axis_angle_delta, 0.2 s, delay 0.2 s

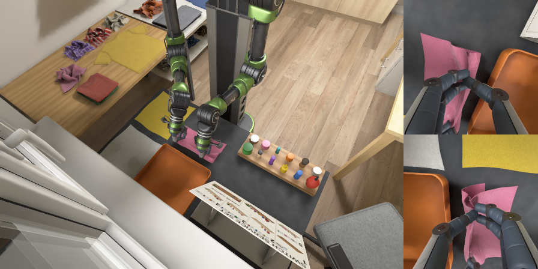R 470 57 56, 1 0 -100, -99 -14 -1, 0, tips 0 5 141, 12 15 145, -12 15 146. L 471 208 57, -1 0 -100, 98 20 0, 0, tips 0 -6 140, 12 -10 144, -12 -7 145. Base. Camera 831 509 1000, -40 -34 -85, -56 83 -7

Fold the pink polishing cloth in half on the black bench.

right position: -0.2 0.0 2.0; rotation: -0.53 0.83 0.15 0.2; thumb: 0.0 1.3 -0.8; index: 0.0 -1.2 -0.5; middle: 0.0 -1.3 -0.5
left position: -0.2 0.0 2.0; rotation: 0.11 0.98 0.15 0.1; thumb: 0.0 -0.8 -0.6; index: 0.0 1.0 -0.4; middle: 0.0 1.3 -0.6
base: 0.0 0.0 0.0
